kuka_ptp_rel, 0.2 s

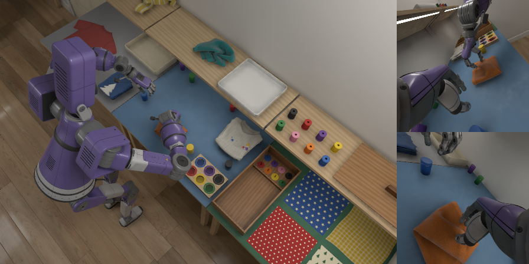R joints 77 43 -79 107 38 -58 41, 474 -85 783, -10 -5 -99, 87 49 -11, 29, tips 15 25 124, 21 69 125, 4 69 125, -13 69 122. L joints 92 58 -86 108 86 -36 -23, 480 126 865, 8 -8 -99, -42 90 -11, 29, tips 15 -25 124, 21 -69 125, 4 -69 125, -13 -69 122. Torso joints 429. Base. Camera -50 -808 2353, 33 33 -88, 71 -70 1

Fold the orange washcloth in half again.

R: PTP_REL {A1 -0.14, A2 -0.27, A3 -0.02, A4 -0.05, A5 -0.46, A6 -0.25, A7 0.42}
R: GRIP(28.6)
L: PTP_REL {A1 -0.03, A2 0.10, A3 0.02, A4 -0.05, A5 0.21, A6 0.02, A7 -0.26}
L: GRIP(29.5)
